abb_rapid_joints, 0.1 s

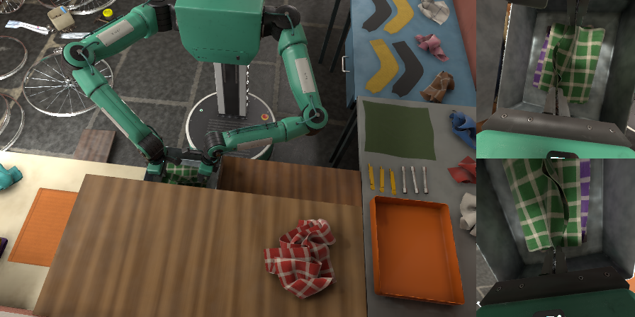R joints 104 29 -125 92 -78 60 -33, 631 -168 67, 3 2 -100, 100 -1 3, 3. L joints 72 23 -79 93 66 -72 -23, 641 -11 83, 24 -30 -92, -97 -1 -25, 3. Torso joints 575. Base. Camera 1160 219 1277, -46 -7 -88, -13 99 -1
T_ROB_R: MoveAbsJ [103.7,29.4,-125.1,91.9,-78.5,60.1,-33.4], vmax, fine, tool0;
T_ROB_R: g_MoveTo 2.7;
T_ROB_L: MoveAbsJ [71.5,22.8,-79.5,92.7,66.3,-71.9,-23.3], vmax, fine, tool0;
T_ROB_L: g_MoveTo 2.7;
Set_torso [575.3];
Set_base [0.0,0.0,0.0];

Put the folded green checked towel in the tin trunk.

T_ROB_R: MoveAbsJ [102.7,28.3,-125.2,89.9,-78.8,60.1,-34.1], vmax, fine, tool0;
T_ROB_R: g_MoveTo 1.5;
T_ROB_L: MoveAbsJ [70.6,22.5,-80.4,91.3,63.1,-69.7,-23.9], vmax, fine, tool0;
Set_base [0.0,0.1,0.0];
